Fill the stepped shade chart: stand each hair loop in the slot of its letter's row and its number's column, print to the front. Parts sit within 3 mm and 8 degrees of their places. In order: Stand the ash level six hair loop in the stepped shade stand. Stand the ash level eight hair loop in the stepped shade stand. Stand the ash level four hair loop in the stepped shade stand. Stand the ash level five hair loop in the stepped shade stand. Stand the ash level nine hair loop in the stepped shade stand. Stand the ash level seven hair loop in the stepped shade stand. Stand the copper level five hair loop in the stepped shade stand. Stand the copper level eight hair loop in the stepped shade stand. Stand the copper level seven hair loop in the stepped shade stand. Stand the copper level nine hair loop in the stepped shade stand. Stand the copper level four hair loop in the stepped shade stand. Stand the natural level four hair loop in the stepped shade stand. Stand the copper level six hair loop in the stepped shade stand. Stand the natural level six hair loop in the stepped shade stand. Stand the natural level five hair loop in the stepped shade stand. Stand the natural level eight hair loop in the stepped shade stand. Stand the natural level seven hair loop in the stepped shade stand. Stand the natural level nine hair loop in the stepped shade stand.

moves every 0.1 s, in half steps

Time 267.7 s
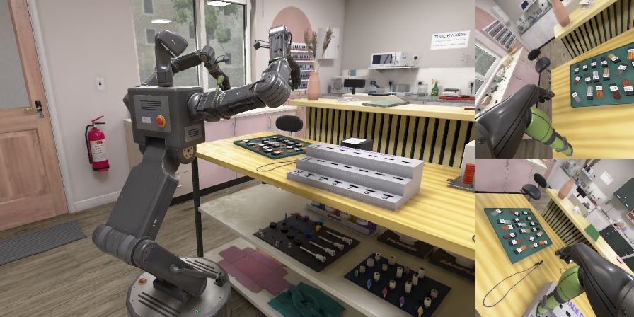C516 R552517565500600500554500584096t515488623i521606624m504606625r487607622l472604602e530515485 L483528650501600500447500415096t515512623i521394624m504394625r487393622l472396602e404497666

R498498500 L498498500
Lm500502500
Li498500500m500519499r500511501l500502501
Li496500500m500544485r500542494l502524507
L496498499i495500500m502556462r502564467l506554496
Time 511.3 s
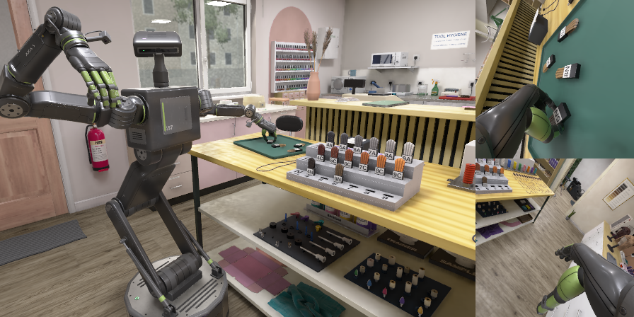C516 R416517439500600500581500441096t515488623i521606624m504606625r487607622l472604602e339516464 L551601682516591539407501536016t514475624i515434625m507455563r490458556l478458551e447551681

L502498500
hold
hold
hold
hold
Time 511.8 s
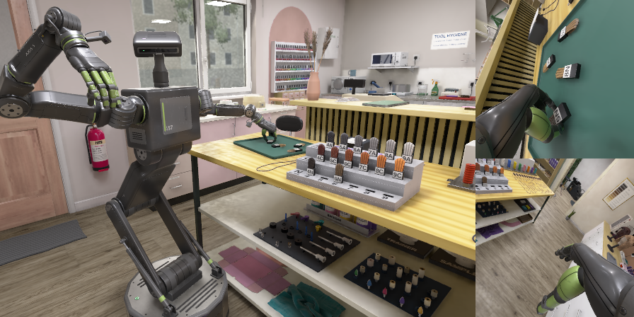C516 R416517439500600500581500441096t515488623i521606624m504606625r487607622l472604602e339516464 L551601682516591539407501536016t514475624i515434625m507455563r490458556l478458551e447551681

Lt502491498r500499500
Lt501496499i501504499
Lt500501500i500499500r500501500
Lt500503500i500497500r500501500
Lt500504500i500496500
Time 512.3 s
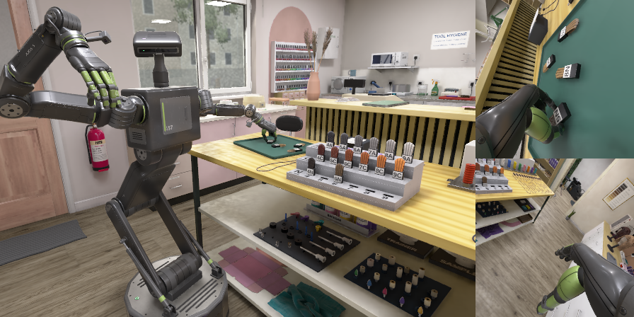C516 R416517439500600500581500441096t515488623i521606624m504606625r487607622l472604602e339516464 L551601682516591539407501535019t514477624i515431625m507455563r490458556l478458551e447551681

Lt500507500i500492500m500501504r500501502l500501501
Lt500505500m500501506r500501506l501502505
Lr500501505l500502504
Lm499500506l501502504
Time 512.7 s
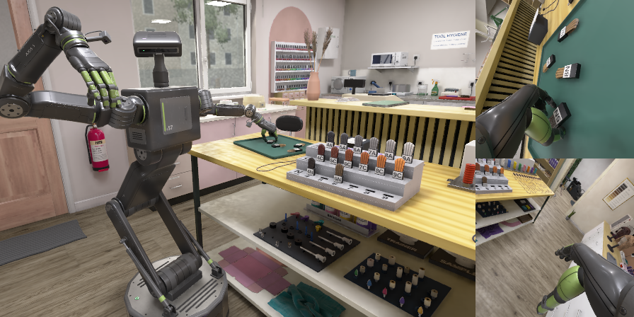C516 R416517439500600500581500441096t515488623i521606624m504606625r487607622l472604602e339516464 L551601682516591539407501535027t514482624i515424625m507456568r490459561l478460554e447551681

L501492498m499500506r500500502l500501504
L500482498r500500502l501501504
L500482502491500504500r500500502l500500503
L501490506476500510500r500500502
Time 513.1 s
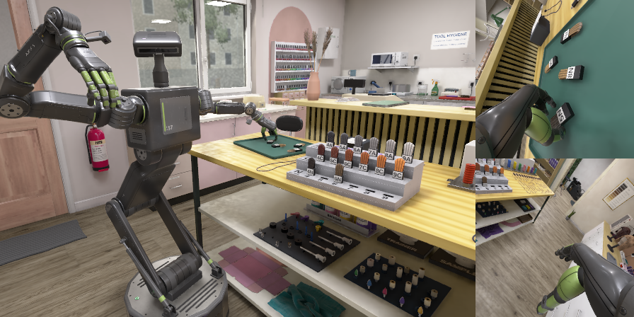C516 R415517439500600500581500441096t515488623i521606624m504606625r487607622l472604602e339516464 L550598682515592536406501535028t514483624i515424625m506456574r490460563l479461559e447549682

L503494505467500515500r500500502e517494504
L503494505465500515500r500500502
L505494505466500513500
L503494505467502515500r500500501
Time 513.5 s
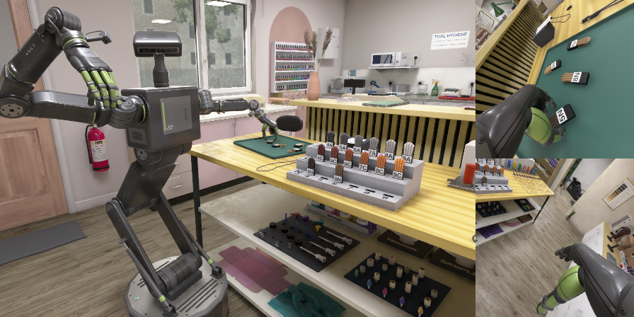C516 R416517439500600500581500441096t515488623i521606624m504606625r487607622l472604602e338516464 L551597683503600508406500535028t514483624i515424625m506456574r490460565l478461559e452549682

L503494505465502515500
L503494505464500513500
L503496505466500513500
L503496505467500515500
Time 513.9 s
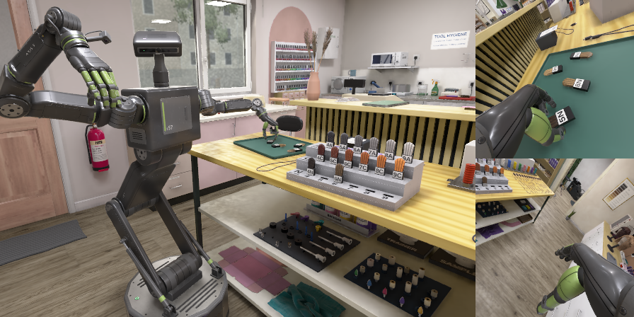C516 R416517439500600500581500441096t515488623i521606624m504606625r487607622l472604602e338516464 L551597683493598481407501536028t514483624i515424625m506456574r490460566l478461559e460550683

L503496505467500515500
L503498505467500515500
L503498505467502515500
L501498506467502515500
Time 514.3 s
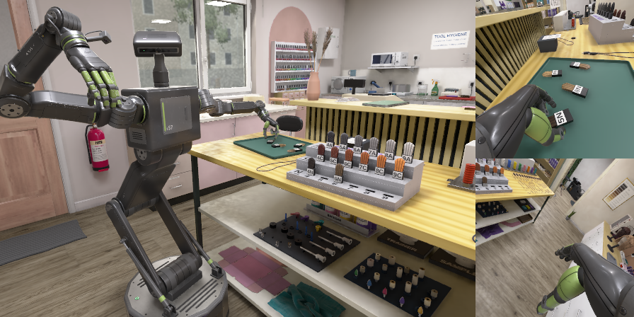C516 R416517439500600500581500441096t515488623i521606624m504606625r487607622l472604602e338516464 L551596684483588456407500537028t514483624i515424625m506456574r490460566l478461559e471551682

L501498504476500510500
hold
hold
hold
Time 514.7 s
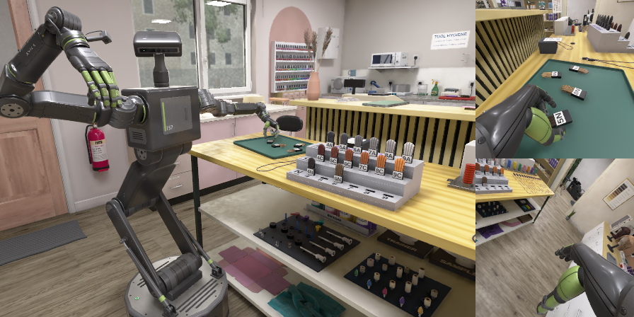C516 R416517439500600500581500441096t515488623i521606624m504606625r487607622l472604602e338516464 L550596684480584449407500536028t514483624i515424625m506456574r490460566l478461559e476552681

hold
L503504495
L505510495500500502500
L505516495
